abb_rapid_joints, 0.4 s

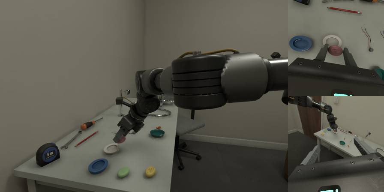R joints 56 20 -41 136 -62 -31 -109, 439 55 290, 33 91 -23, 88 -21 44, 110. L joints 78 62 -85 79 -57 -30 -50, 641 582 68, 51 29 -81, 51 -86 1, 49. Torso joints 686. Camera 55 842 370, 83 -52 -21, -53 -85 1
T_ROB_R: MoveAbsJ [56.4,20.1,-40.8,135.5,-61.7,-30.6,-108.9], vmax, fine, tool0;
T_ROB_R: g_MoveTo 110.0;
T_ROB_L: MoveAbsJ [78.3,61.6,-84.7,79.4,-56.8,-29.5,-50.4], vmax, fine, tool0;
T_ROB_L: g_MoveTo 48.6;
Set_torso [685.9];

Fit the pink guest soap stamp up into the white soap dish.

T_ROB_L: MoveAbsJ [78.2,58.9,-84.1,77.1,-61.3,-33.6,-41.6], vmax, fine, tool0;
T_ROB_L: g_MoveTo 44.0;
